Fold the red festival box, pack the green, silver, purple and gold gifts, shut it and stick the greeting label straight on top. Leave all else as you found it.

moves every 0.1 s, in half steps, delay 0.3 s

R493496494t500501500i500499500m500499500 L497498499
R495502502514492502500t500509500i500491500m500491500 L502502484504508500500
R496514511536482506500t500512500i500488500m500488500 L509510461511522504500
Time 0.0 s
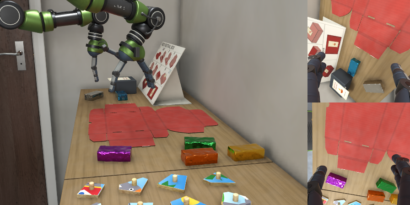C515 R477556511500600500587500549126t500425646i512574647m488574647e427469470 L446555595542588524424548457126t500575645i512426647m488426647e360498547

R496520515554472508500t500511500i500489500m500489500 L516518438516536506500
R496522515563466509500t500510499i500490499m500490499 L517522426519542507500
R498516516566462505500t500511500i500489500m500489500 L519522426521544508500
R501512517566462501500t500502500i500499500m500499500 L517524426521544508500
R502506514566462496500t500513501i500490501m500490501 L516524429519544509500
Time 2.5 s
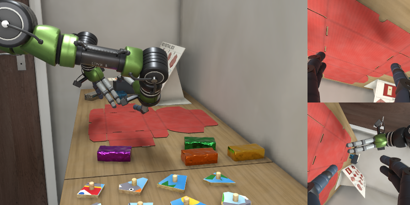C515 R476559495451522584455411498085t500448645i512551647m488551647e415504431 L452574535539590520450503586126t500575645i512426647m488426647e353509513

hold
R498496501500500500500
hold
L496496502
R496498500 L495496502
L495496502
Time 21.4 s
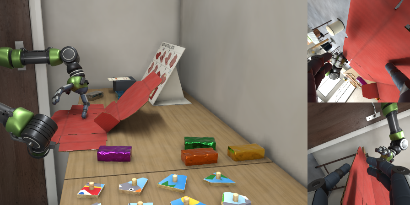C515 R403595504477505597524403511032t500475646i512524646m488524646e345533462 L413585545490563423573558537108t500563645i512438646m488438647e321533571

R538448507505512498500t500509498
R549458511496512500500t500511498
R552468514486514502500t500512497
R550480513479512503500t500513497
R543488512482510504500t500513497 L485526491498498514500
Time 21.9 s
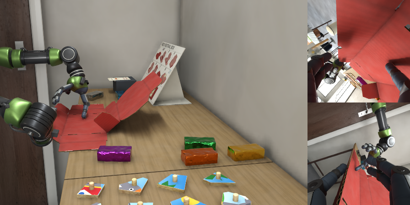C515 R409582504486501599522402504038t500468646i512524646m488524646e342533463 L413585545490563423573558537109t500564645i512438646m488438647e321533571

R527494507t500511498 L485528481509484511500
R512498503 L486532469522468505500
R500500500502500499500 L486536460531458501500
R492500497505498498500t500503499 L490538458535454500500
R488502497507498497500 L495540460533452500500
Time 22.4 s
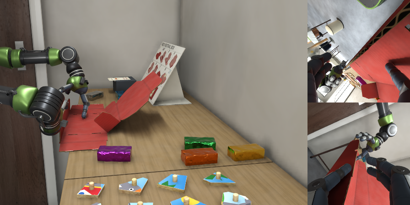C515 R416579506492511599525404512028t500478645i512524646m488524646e343533463 L414585544492564424572556540108t500563646i512438646m488438647e320533571

R486504498507496497500t500501500 L500540465530454499500
R486504498t500500501 L498534477519468503500t500506499
R488504492500494496500t500499500
R493510470487484482500t500498500 Lt500503499
R497514444474472468500t500497500 Lt500501500
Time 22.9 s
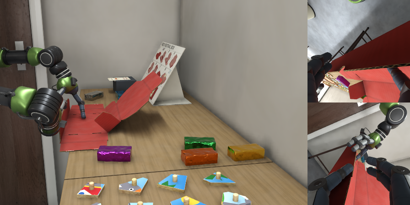C515 R415579506492508599523403510026t500480644i512524646m488524646e342533463 L415589537521581446557535574112t500567645i512438646m488438647e310532574

R502518427465464457500t500497501
R511516427463464457500t500497501 L492522501t500500501m500502500
R542504457473474468500 Lt500499501m500503501
R570488495 Lt500498501
R577484533
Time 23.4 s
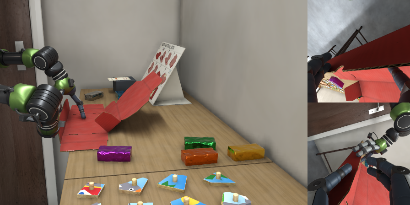C515 R413582496479523595503403524029t500477645i512524646m488524646e343533463 L415590536525584452553529579114t500568645i512438646m488436646e310532574

R561486558 Lt500497501m500504501
R540492574 Lt500496501
R519494581 Lt500496501m500505501
R493496578 Lt500495501
R471498566 Lm500506501
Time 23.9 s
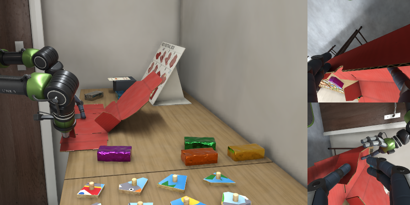C515 R425580498473534590490406533031t500475646i512524646m488524646e354532462 L416590536526584452553529580113t500567645i512438646m488436646e310532574

R452498550 Lt500494501
R448498535
R460498518 Lt500494502m500507501
R479488507499500498500t500495499i500505500m500505500 Lt500493502
R496446502497500493500t500485499i500514500m500514500 Lm500508502
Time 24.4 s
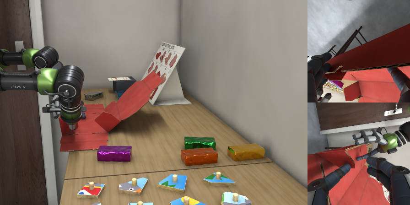C515 R423580511474535590490406533031t500475646i512524646m488524646e351533463 L416590536525584452553529579112t500566644i512438646m488436646e310532574

R502404499489502485500t500474498i500521500m500521500 Lt500492503
R500384496476508467500t500465497i500526500m500526500 Lt500491503
R495390494464512448500t500468496i500521500m500521500 Lm500509502
R491400489456516436500t500487500 Lt500491503
R491412484452516432500t500502502 Lt500491503
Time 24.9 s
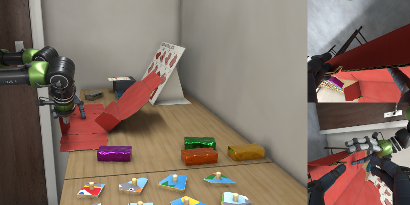C515 R418570513476539589485408537065t500456645i512539647m488539647e342533463 L416590536525584452553529579111t500566645i512438646m488436646e310532574

R489434472451516430500t500509503 Lt500490502
R490460458453516429500 Lt500490502
R489486441453516429500 Lt500489502m500508501
R489508428453516429500 Lt500489503
R489526417452516432500t500501500 Lm500509501
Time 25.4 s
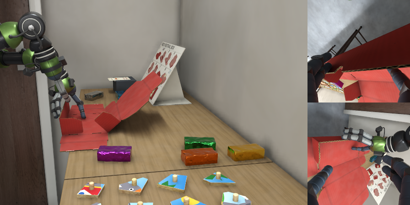C515 R418553510507568573458436564098t500440645i512555647m488555647e328532459 L416590536526584452553529580111t500565645i512438646m488437647e310532574

R490544410453516434500 Lt500489503
R490568401453516435500 Lt500488503
R491590392456514436500
R490608386457514438500 Lt500487503
R489616384458512442500
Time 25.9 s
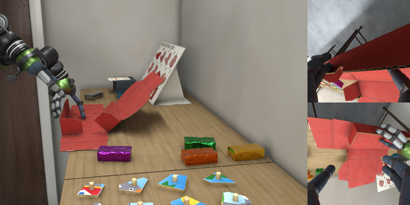C515 R416555494551574544447487584095t500443645i512555647m488555647e306523442 L416590536526584452553529580110t500565645i512438646m488438646e310532574

R493620391463512447500
R495622406468510453500 Lt500487502
R499620439477506469500
R504608470 L492522497492498510500t500487502m500507502
R507574490495502494500
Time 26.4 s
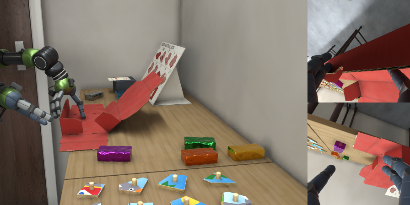C515 R415578468584552514463538585095t500443645i512555647m488555647e297517437 L416590536526584453553529580109t500564646i512438646m488438646e310532574

hold
Lt500490502
Lt500491502
hold
Lt500492502
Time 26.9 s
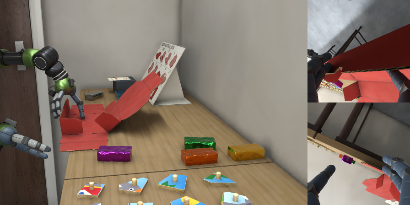C515 R416595462590543509469548582095t500443645i512555647m488555647e302522444 L416590537526584453553529580106t500561646i512438646m488438647e310532574

Lm500507501
R507502501 Lt500493502
R530510504500498500500
R554516508500496500500
R568512511
R564498511 Lt500493503
R544474504499500503500 Lm500506501
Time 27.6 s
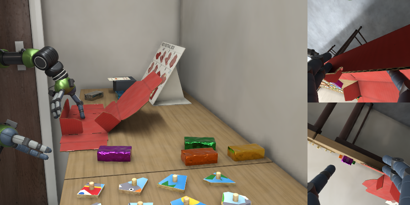C515 R417595462590543509469548582095t500443645i512555647m488555647e303523445 L415590537526584452553529580107t500562646i512438646m488439647e310532574

R524450500498500505500 Lt500494502
R514430498499498512500 L491522495m500506501
R513418505499498518500 Lt500495501
R516410517497496523500 L491522495492498510500m500505501
R519410533497494528500m500498500 L493522494492496510500
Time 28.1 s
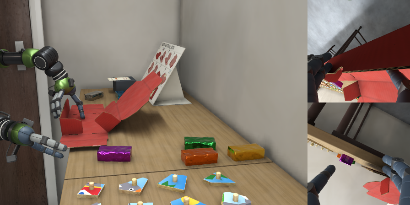C515 R428591464589544510467548581095t500443645i512555647m488556646e305525452 L415590537526584453553529580106t500562647i512438646m488439647e310532574

R526414552491488528500 L493522494492494510500t500495501
R532424567485482531500m500497501
R539446568482482543500
R541470563484484558500
R544486559485484573500 Lm500504500
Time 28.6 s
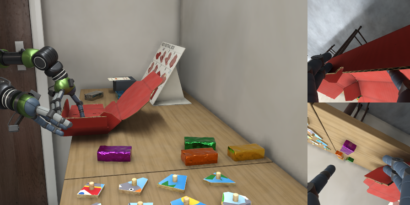C515 R431574469579560512455544578095t500443645i512555647m488556646e303523448 L416590536527584453552529581107t500563646i512438646m488439647e310532574

R548492564483482584500
R555498569493478587500 Lt500495501m500503500
R564510570519474577500m500501500 Lm500503501
R571522565544476564500
R576530558560480554500 Lm500503501
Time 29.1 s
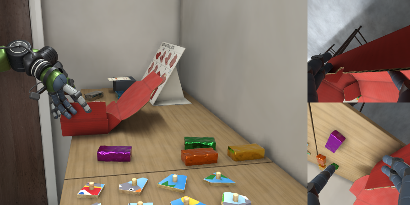C515 R440569482543589510430526567094t500443645i512555647m488554647e328532458 L416590536527584453552529581107t500563646i512438646m488439646e310532574

R571532551566484549500m500502499
R560534541569488546500
R547536531570492543500
R539540528569496541500 Lt500496501m500503501
R533540529566494540500
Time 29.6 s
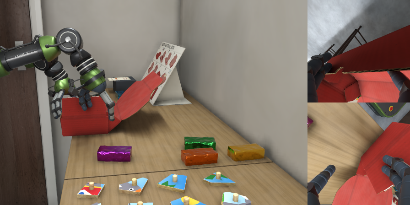C515 R453573494501592540420477555094t500443645i512555647m488554647e354532465 L416590536527584453551529581107t500562645i512438646m488438646e310532574

R527536536561486538500m500501500 Lt500497501
R516530541558478531500 Lt500497502
R503520545553472516500
R490514546547470503500
R485508549540472495500
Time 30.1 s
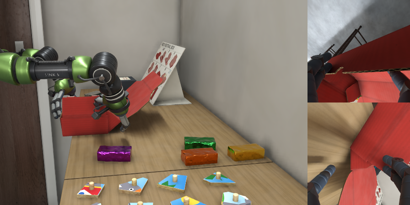C515 R461581503470554579433429522095t500443645i512555647m488556646e384523463 L416590536527584453551529581107t500563645i512438646m488438647e310532574

R480506544531476490500
R474498529518484481500 Lt500497501
R463492515507492471500
R446490502498498466500m500499501
R434490499492504464500 Lt500498501m500503501
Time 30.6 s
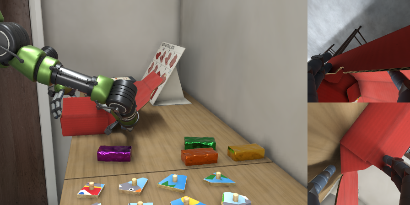C515 R459583512452527584433427485095t500443645i512556646m488557646e397515463 L416590536527584453551529581108t500563646i512438646m488438647e310532575

R429494499487510466500i500498501
R432498504482516464500i500497501 Lm500502501
R444510512476522456500
R456518515472526449500t500503501i500496501
R471522513470524454500i500496501
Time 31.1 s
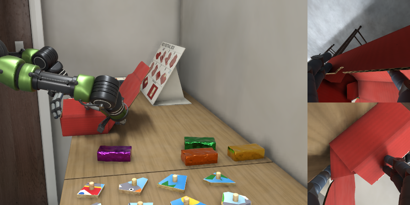C515 R449581512460540582418445487098t500441645i512558646m488556647e371528463 L416590536527584453551529581108t500563646i512438646m488438647e310532575

R483518506468526464500
R497510497462536475500t500505501i500495501m500498500 Lm500502500
R504508489457550482500t500508500i500491501m500495500 L493522499t500498500
R509502485454560486500t500512501i500486502m500492501
R514496483454566486500t500513500i500484502
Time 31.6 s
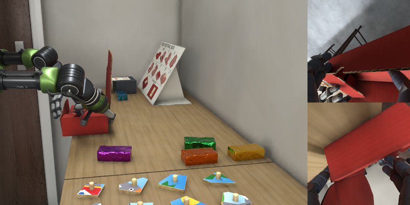C515 R444583514486562577405469508098t500442646i512559646m488556647e350533464 L416590536527584453551529581108t500563646i512438646m488438647e310532574

R519490485453566484500t500509500m500495500
R515490484454566486500t500506500i500489501 Lt500499501m500502500
R494496483455562487500t500495499i500496500m500502499
R470504483458558490500t500496499i500495500m500501499
R453510484460556494500i500495500
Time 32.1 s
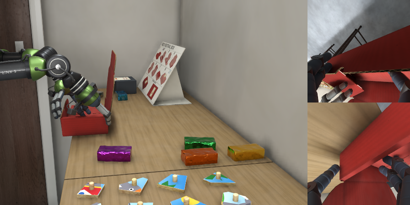C515 R446584511517583553415485551080t500453646i512554646m488548648e340533463 L416590536527584453551529581108t500563645i512438646m488438647e310532574

R448516486467556500500t500505500i500499500m500496499
R457522487484558507500m500495500
R466526489500558511500t500506500m500495500
R476524491511556510500t500505500m500494500
R482518495514548507500t500505500m500495500
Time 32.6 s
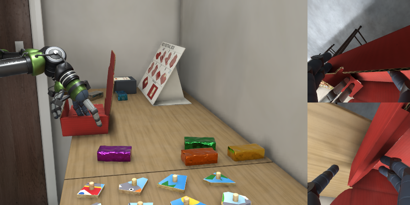C515 R441586508535592515443508582080t500451645i512550646m488547646e342533463 L416590536527584453551529581108t500563645i512438646m488438646e310532574

R489514496511534504500t500505500m500495500 Lt500500501
R498512496505520502500t500505500m500500501 Lt500500502
R501510497t500505500
R504506498500504500500t500505500
Rt500505500 Lm500503501
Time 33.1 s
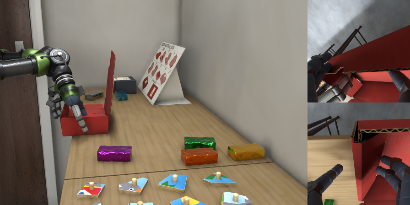C515 R436590506534594507477501597069t500460645i512551646m488542646e345533466 L416590536527584453551529581108t500563645i512438646m488438646e310532574

Rt500505500m500500499
Rt500505500
Rt500505500 Lt500500499
Rt500505500m500499500
Rt500505500
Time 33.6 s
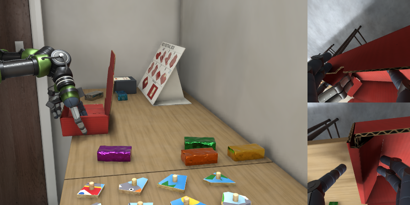C515 R436591506534594507481500598063t500467645i512551646m488544647e346533466 L416590536527584453551529581108t500563647i512438646m488438647e310532574

Rt500505500
Rt500505500
Rt500505500
Rt500505500
Rt500505500
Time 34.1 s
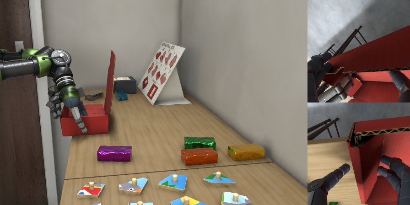C515 R436591506534594507481500598055t500475645i512551646m488545646e346533466 L416590536527584453551529581108t500563645i512438646m488438647e310532574

Rt500505500
R500502500t500504500
Rt500504500
Rt500505500 Lt500500501
hold
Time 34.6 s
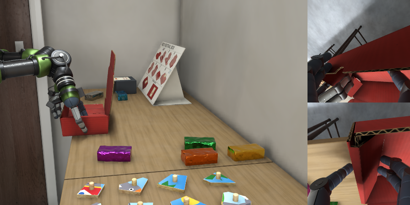C515 R436591506534594507481500598049t500482645i512551646m488545646e346533466 L416590536527584453551529581108t500563645i512438646m488438647e310532574

Rt500505500
Rt500505500
Rt500505500
Rt500505500
R502500499t500508496i500491501m500491500
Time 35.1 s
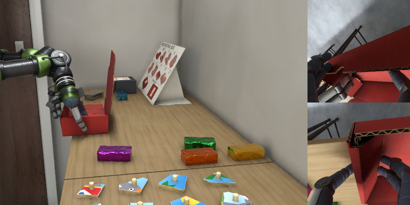C515 R436591506534594507481500598042t500488645i512551646m488545646e346533466 L416590536527584453551529581108t500563646i512438646m488438647e310532574

Rt500517490i500481500m500482499
R501496502t500524484i500474498m500475497
Ri500481498m500480497
R500490504t500526486i500486498m500482497
R499488507t500526486m500486497
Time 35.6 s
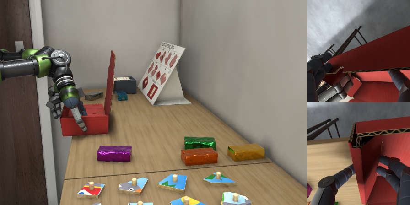C515 R436591505533594506481500598027t500495644i512541647m488537646e346533466 L416590536527584453551529581108t500563646i512438646m488438647e310532574

R500486509t500525487i500493499m500487497
R498486510i500493498m500486496
Ri500492498m500485496
hold
R500490511
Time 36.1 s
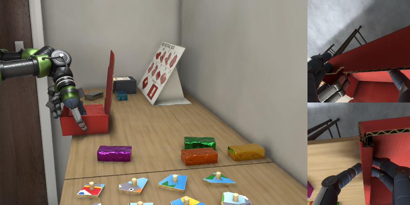C515 R436591504533594506481501598011t500501643i512530646m488528646e346533466 L416590536527584453551529581109t500564645i512438646m488438647e310532574

Rt500523484
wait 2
R499492507
R500490504t500523485
R502490504
R502490504m500484495
hold
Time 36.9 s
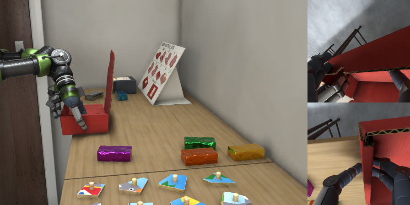C515 R436590504533594506481501598011t500501644i512530646m488528646e346533466 L416589536527584454551529581109t500564645i512438646m488438647e310532574

Rt500521486i500491498 Lm500504500
Ri500489497m500481494
Lt500499500
Lm500504501
hold
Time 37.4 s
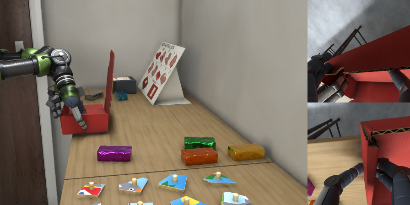C515 R436590504533594506481501598004t500504643i512525645m488525645e346533466 L416589536527584454551528581109t500564645i512438646m488438646e310532575

R501498506 Lt500499501
R501510506502498499500
R501520506502496499500
R501526506t500519487
R500524504 Lm500504501
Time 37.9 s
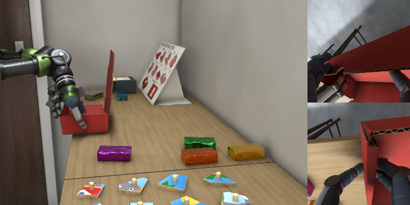C515 R436590504533594506481501598004t500504643i512525645m488524645e346533466 L416589536527584454551529581109t500564645i512438646m488437646e310532575

Rt500517489i500493499 Lt500497502
R499514507t500519487i500489498m500484496 Lm500503501
R499500512 Lt500496502
R499494512 Lt500495502m500502501
R499494512
